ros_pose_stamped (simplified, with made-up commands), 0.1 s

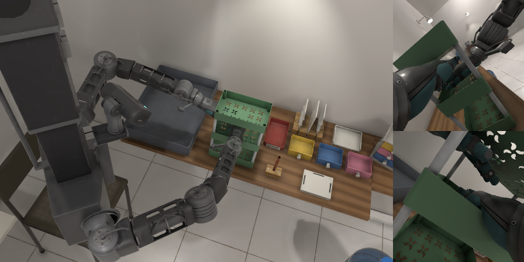R 721 142 112, 36 36 -86, 55 66 51, 30, tips 56 104 74, 27 145 95, 5 153 103, -18 146 97. L 649 185 174, 36 -30 -88, -66 58 -47, 28, tips 55 -104 74, 26 -141 101, 4 -154 102, -17 -145 97. Base. Camera 61 -747 1500, 28 55 -79, 92 -38 6
right_pose: {position: {x: 0.7213, y: 0.1419, z: 0.1119}, orientation: {x: 0.333, y: 0.905, z: 0.241, w: 0.110}}
right_gripper: {position: 0.0296}
right_thumb: {thumb_x: 0.0557, thumb_y: 0.1040, thumb_z: 0.0742}
right_index: {index_x: 0.0272, index_y: 0.1447, index_z: 0.0952}
right_middle: {middle_x: 0.0048, middle_y: 0.1526, middle_z: 0.1027}
right_ring: {ring_x: -0.0176, ring_y: 0.1456, ring_z: 0.0969}
left_pose: {position: {x: 0.6492, y: 0.1853, z: 0.1742}, orientation: {x: -0.400, y: 0.884, z: -0.219, w: 0.105}}
left_gripper: {position: 0.0281}
left_thumb: {thumb_x: 0.0554, thumb_y: -0.1040, thumb_z: 0.0745}
left_index: {index_x: 0.0262, index_y: -0.1405, index_z: 0.1007}
left_middle: {middle_x: 0.0041, middle_y: -0.1537, middle_z: 0.1022}
left_ring: {ring_x: -0.0173, ring_y: -0.1450, ring_z: 0.0973}
base: {forward: 0.0000, left: 0.0000, turn_left: 0.000}

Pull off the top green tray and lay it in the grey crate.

right_pose: {position: {x: 0.7168, y: 0.1422, z: 0.0839}, orientation: {x: 0.328, y: 0.907, z: 0.241, w: 0.108}}
right_gripper: {position: 0.0148}
right_thumb: {thumb_x: 0.0548, thumb_y: 0.1037, thumb_z: 0.0744}
right_index: {index_x: 0.0260, index_y: 0.1363, index_z: 0.1035}
right_middle: {middle_x: 0.0039, middle_y: 0.1522, middle_z: 0.1032}
right_ring: {ring_x: -0.0179, ring_y: 0.1421, ring_z: 0.1004}
left_pose: {position: {x: 0.6460, y: 0.1850, z: 0.1803}, orientation: {x: -0.400, y: 0.883, z: -0.223, w: 0.105}}
left_gripper: {position: 0.0285}
left_thumb: {thumb_x: 0.0555, thumb_y: -0.1044, thumb_z: 0.0746}
left_index: {index_x: 0.0270, index_y: -0.1437, index_z: 0.0966}
left_middle: {middle_x: 0.0040, middle_y: -0.1537, middle_z: 0.1022}
left_ring: {ring_x: -0.0173, ring_y: -0.1451, ring_z: 0.0971}
base: {forward: 0.0000, left: -0.0001, turn_left: 0.000}
